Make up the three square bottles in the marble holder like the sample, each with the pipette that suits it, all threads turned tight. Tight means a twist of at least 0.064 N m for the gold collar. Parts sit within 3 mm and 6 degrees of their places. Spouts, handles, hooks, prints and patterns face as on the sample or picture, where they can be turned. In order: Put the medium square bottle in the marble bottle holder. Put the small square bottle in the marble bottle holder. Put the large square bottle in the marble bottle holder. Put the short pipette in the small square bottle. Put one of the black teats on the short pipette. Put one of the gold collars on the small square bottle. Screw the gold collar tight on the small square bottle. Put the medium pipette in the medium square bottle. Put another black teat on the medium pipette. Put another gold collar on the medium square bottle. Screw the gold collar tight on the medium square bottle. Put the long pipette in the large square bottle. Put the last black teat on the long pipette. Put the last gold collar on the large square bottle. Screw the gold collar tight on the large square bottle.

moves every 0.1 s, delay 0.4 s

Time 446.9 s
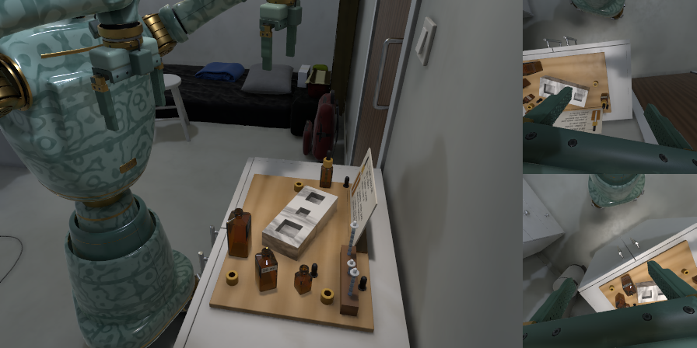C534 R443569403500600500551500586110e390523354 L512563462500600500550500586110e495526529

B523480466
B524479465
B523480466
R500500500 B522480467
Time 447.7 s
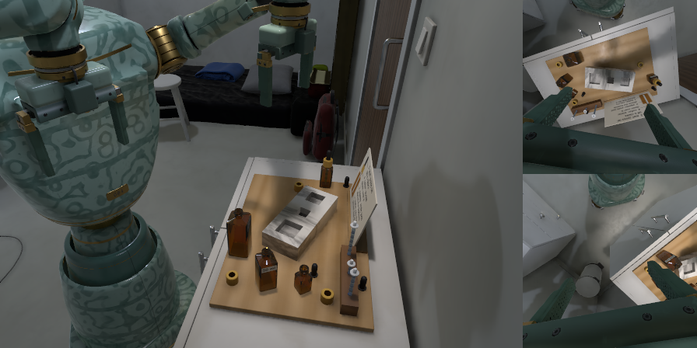C534 R433569366500600500567500575110e371523328 L512563410500600500566500575110e508526480

B514488479
B512490482
B509492487
B506494491
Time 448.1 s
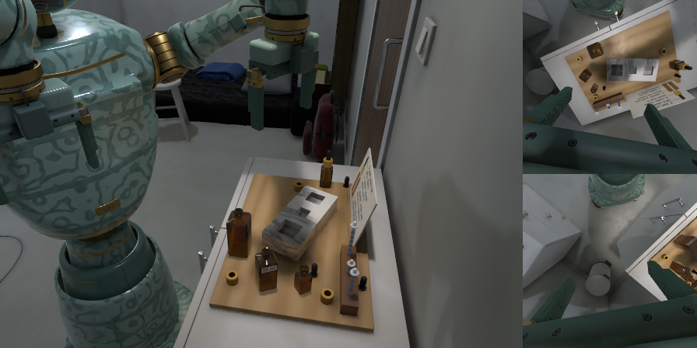C534 R426569351500600500573500569110e361523319 L509563388500600500572500569110e511526458

hold
hold
hold
hold
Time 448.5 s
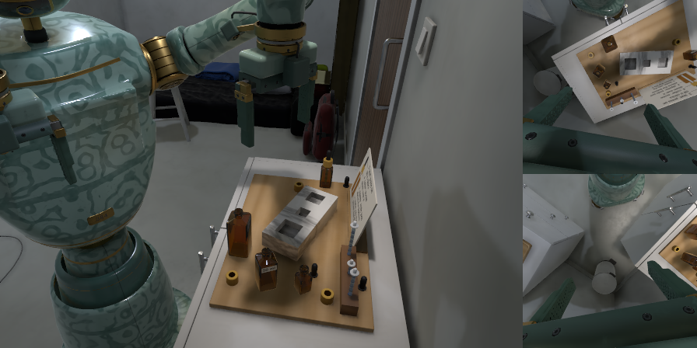C534 R422569344500600500575500566110e356523314 L507563377500600500575500566110e512526447

hold
hold
hold
hold
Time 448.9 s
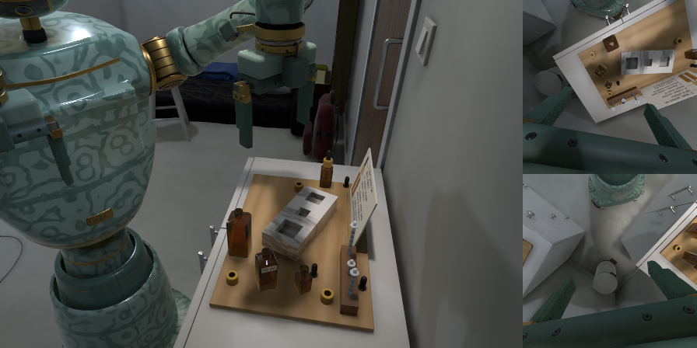C534 R422569344500600500576500566110e356523314 L507563378500600500575500566110e512526447

L499499499500501500500
L498502497500503500460
L497519494500507500460
L497538492500510500462
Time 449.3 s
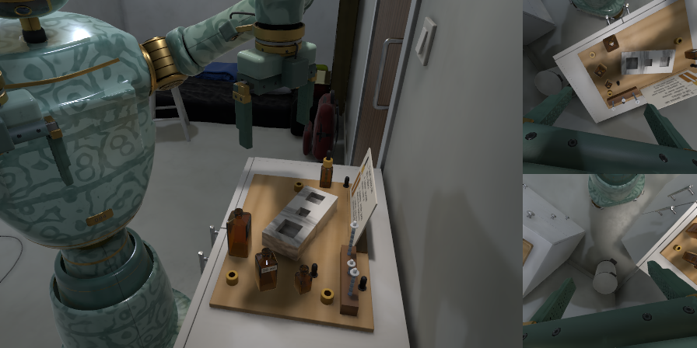C534 R422569344500600500576500566110e356523314 L507563377500600500575500566110e512526447

L497551491500512500500
L496556491500513500500
L496557491499513500500
L496557492499513500500
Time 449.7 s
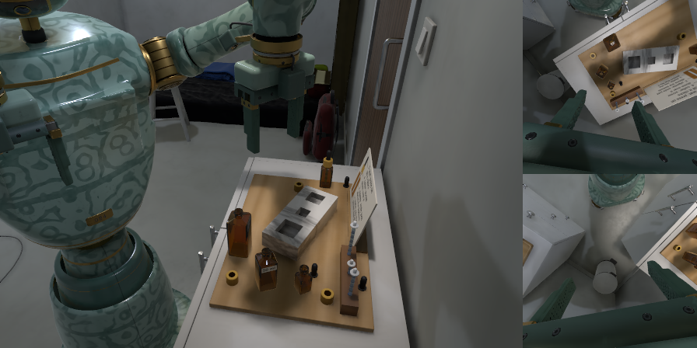C534 R422569344500600500576500566110e356523314 L506574374500600500582500557055e514531445

L497556493499513500500
L497553493500512500500
L498541496500509500500
L498527498499505500500
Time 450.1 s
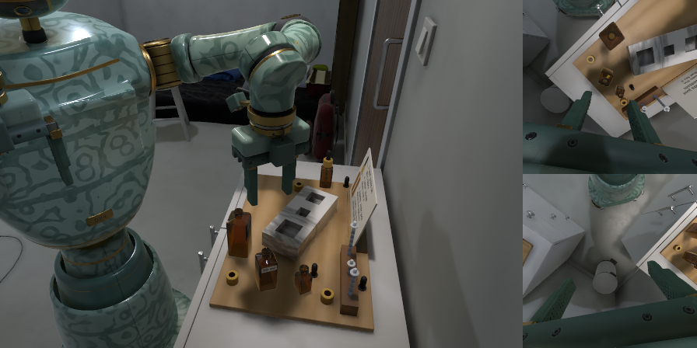C534 R422569344500600500576500566110e356523314 L504599370500600500592500539054e518547441

L499512500499502500500
L500503501
hold
hold
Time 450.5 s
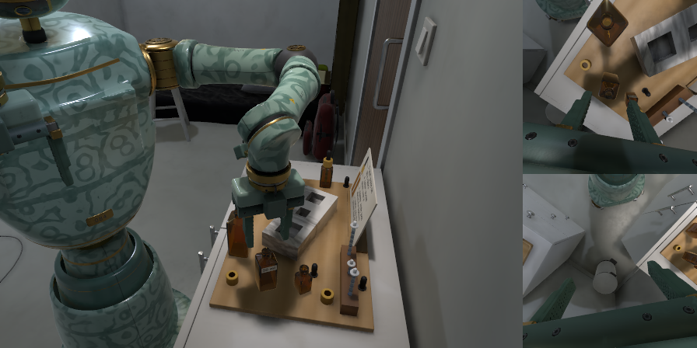C534 R422569344500600500576500566110e356523314 L504614369500600500596500529054e519559439

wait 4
L499507500500499500500
L499516500500498500500e500513499
L499524500
L500526500
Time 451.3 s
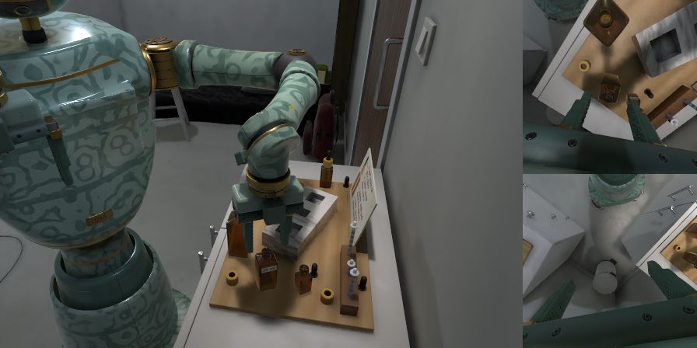C534 R422569344500600500576500566110e356523314 L504615369500600500596500528054e519560439

L500524500
L499518500
L499511500
L500504500500500500460
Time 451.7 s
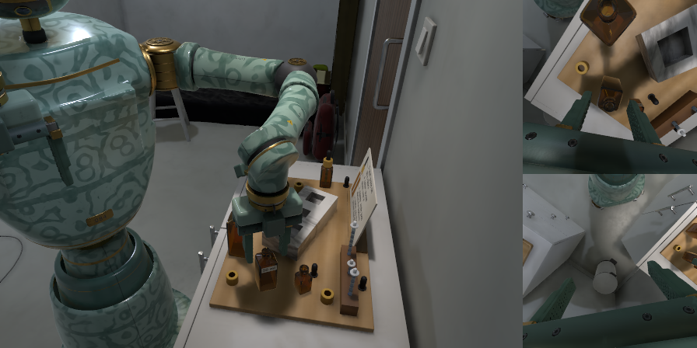C534 R422569344500600500576500566110e356523314 L504625369500600500595500530054e519566439

L500501500500500500460
L499500500500500500460
L499500501500500500490
L499498501500501500490
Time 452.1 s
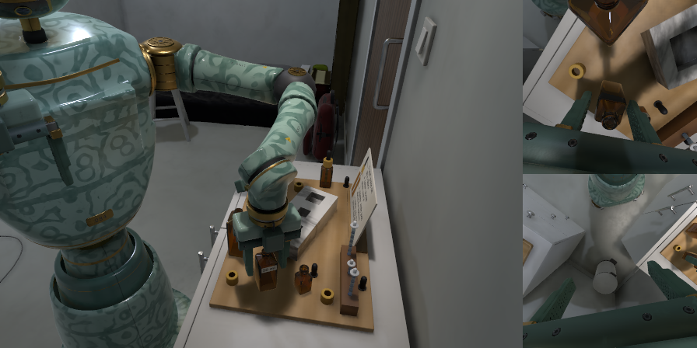C534 R422569344500600500576500566110e356523314 L504630368500600500595500530035e518569439

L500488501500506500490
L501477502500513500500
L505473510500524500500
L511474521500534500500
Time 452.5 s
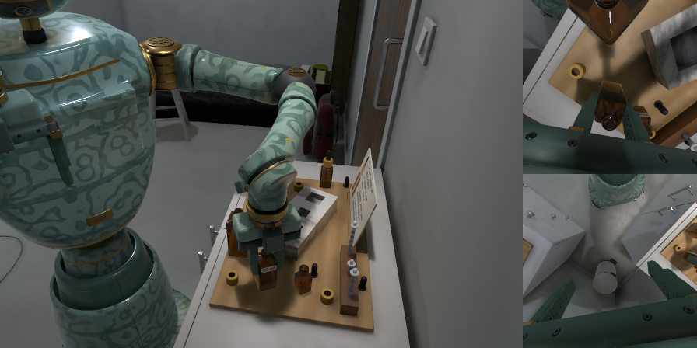C534 R422569344500600500576500566110e356523314 L503630369500600500596500529036e518569439

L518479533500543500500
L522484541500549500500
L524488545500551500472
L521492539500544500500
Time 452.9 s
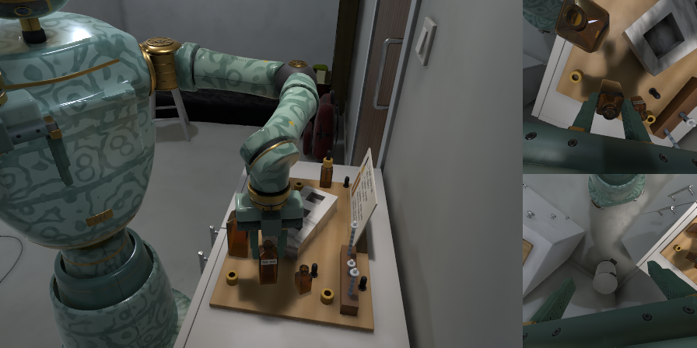C534 R422569344500600500576500566110e356523314 L506620373500600500600500495036e520565444

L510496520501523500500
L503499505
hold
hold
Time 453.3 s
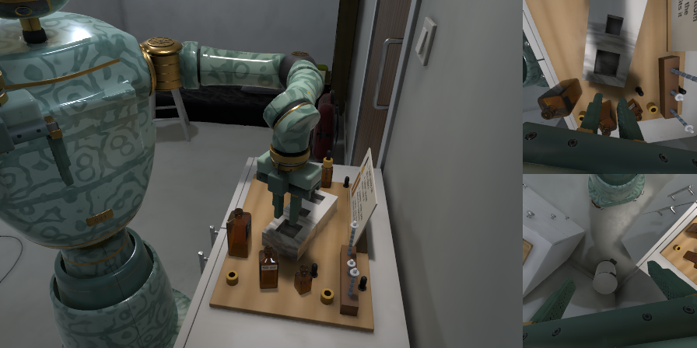C534 R422569344500600500576500566110e356523314 L515614390500600499573499431000e522567462

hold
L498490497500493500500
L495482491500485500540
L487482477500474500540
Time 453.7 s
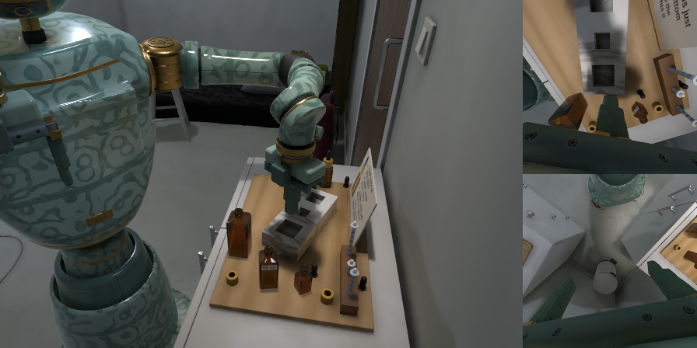C534 R422569344500600500576500566110e356523314 L516614392500600500569500427000e522567463

L480488463500463500540
L476501457500459500523
L478513460500461500500
L486518475500470500500
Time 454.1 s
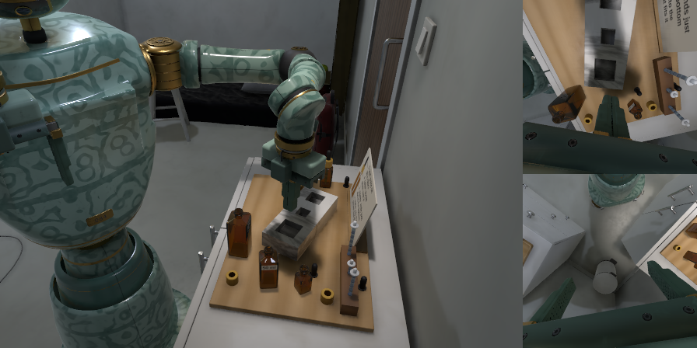C534 R422569344500600500576500566110e356523314 L512608385500600500587500450040e522562458

L494518490499482500500
L498511498499492500500
L499504500
hold
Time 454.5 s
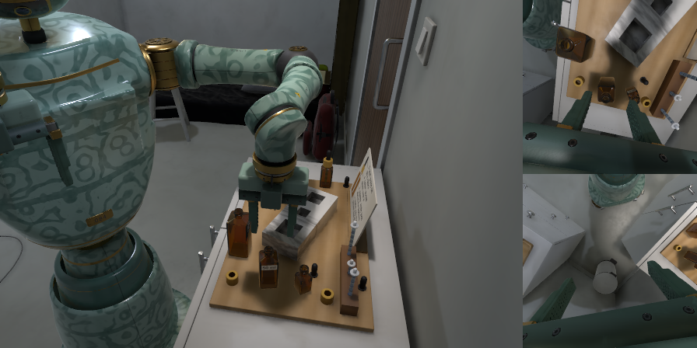C534 R422569344500600500576500566110e356523314 L505612371500600501600500496054e519559441

L500500500500500500500
hold
L500501501
L499507500500498500500
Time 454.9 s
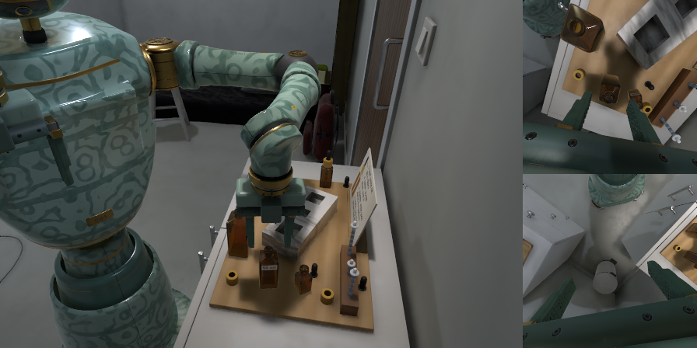C534 R422569344500600500576500566110e356523314 L505615370500600500600500503054e519561441

L499515499500496500500
L500522499
L500526499
L500524500
L500519500
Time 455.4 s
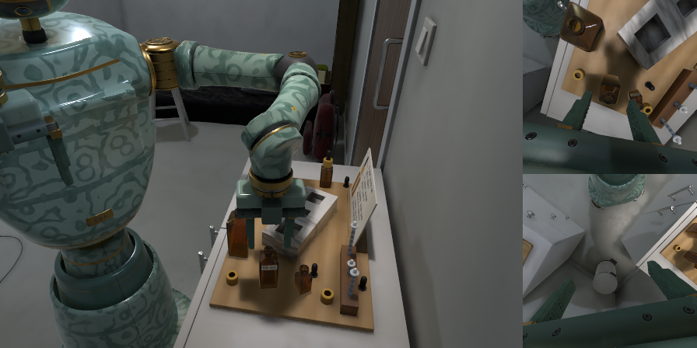C534 R422569344500600500576500566110e356523314 L505618370500600500600500505054e519562440

L500511501
L500505501499499500460
L499501500499499500460
L500499500500500500464
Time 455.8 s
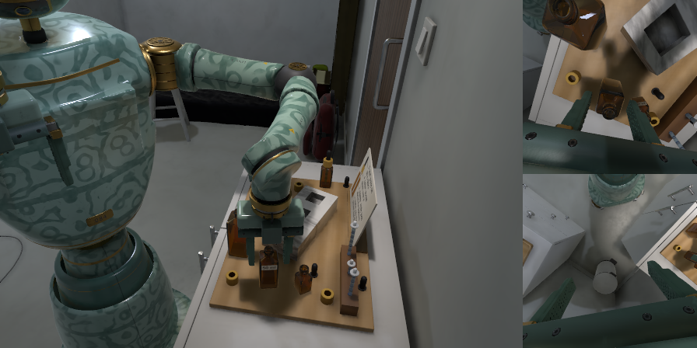C534 R422569344500600500576500566110e356523314 L505628370500600501600500507054e519568440

hold
L500497500500501500500
L499488501500505500500
L500479502500510500500
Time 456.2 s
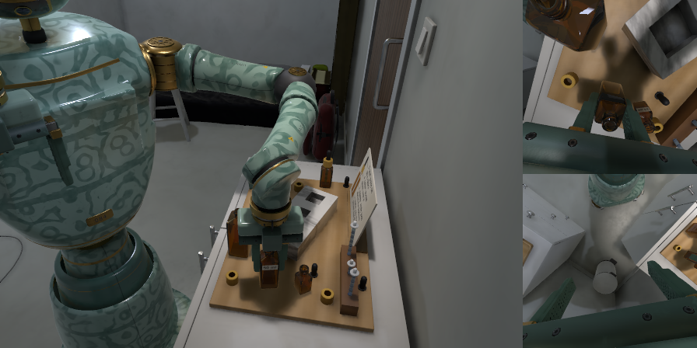C534 R422569344500600500576500566110e356523314 L505631370500600500600500507036e519569440

L504475509500519500500
L509475518500529500500
L516478530500539500500
L521482540500545500500
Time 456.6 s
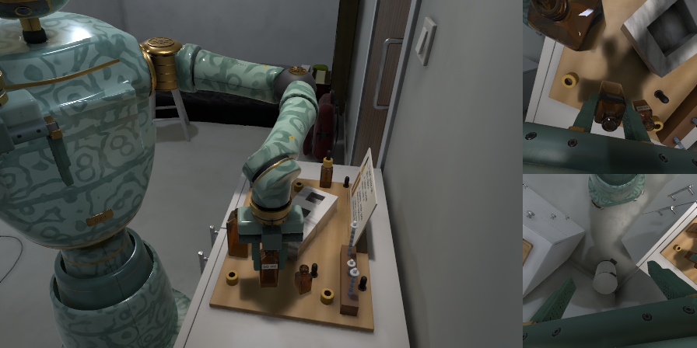C534 R422569344500600500576500566110e356523314 L505626370500600500600500500036e519567440

L524486546500548500500
L524490547500548500500
L524493547500549499500
L525494548500549499500
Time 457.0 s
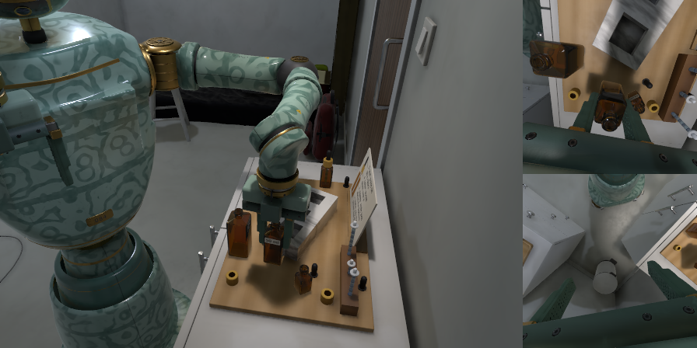C534 R422569344500600500576500566110e356523314 L510617379500600500589500455036e522565453

L525496548501548500500
L525499547501548500500
L523504544500546499500
L520508539500542499500
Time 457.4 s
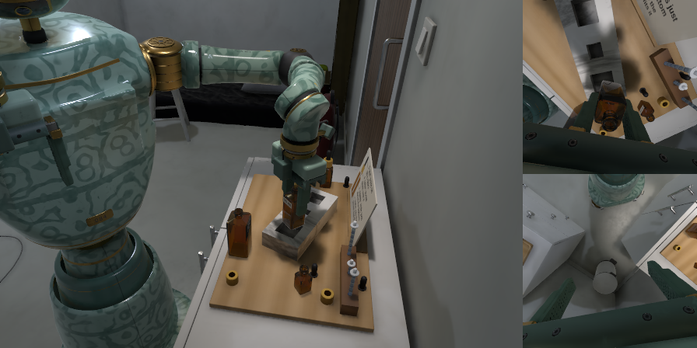C534 R422569344500600500576500566110e356523314 L521613399500600499536499407036e521567474

L513512526500531500500
L506514512500519500500
L502510503500509499500
hold
